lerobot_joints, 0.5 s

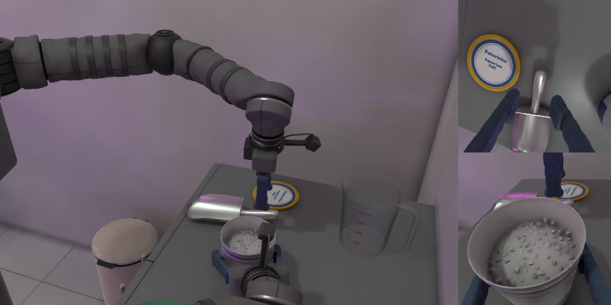R joints 69 15 -79 50 -68 81 -113, 607 71 913, -24 86 -46, 96 27 0, 108. L joints 89 29 -92 74 -137 120 2, 625 224 956, -3 19 -98, -4 -98 -19, 44. Camera 668 -581 1570, -13 84 -53, 99 15 0
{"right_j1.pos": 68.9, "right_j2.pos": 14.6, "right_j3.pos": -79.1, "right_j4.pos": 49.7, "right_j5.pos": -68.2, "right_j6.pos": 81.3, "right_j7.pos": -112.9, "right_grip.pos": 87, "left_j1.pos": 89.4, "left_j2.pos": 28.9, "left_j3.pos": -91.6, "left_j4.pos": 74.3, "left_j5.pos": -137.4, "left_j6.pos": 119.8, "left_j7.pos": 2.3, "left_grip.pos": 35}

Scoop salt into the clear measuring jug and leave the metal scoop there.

{"right_j1.pos": 68.9, "right_j2.pos": 14.6, "right_j3.pos": -79.1, "right_j4.pos": 49.7, "right_j5.pos": -68.2, "right_j6.pos": 81.3, "right_j7.pos": -112.9, "right_grip.pos": 83, "left_j1.pos": 85.4, "left_j2.pos": 28.4, "left_j3.pos": -91.3, "left_j4.pos": 72.9, "left_j5.pos": -138.1, "left_j6.pos": 115.7, "left_j7.pos": 4.0, "left_grip.pos": 35}
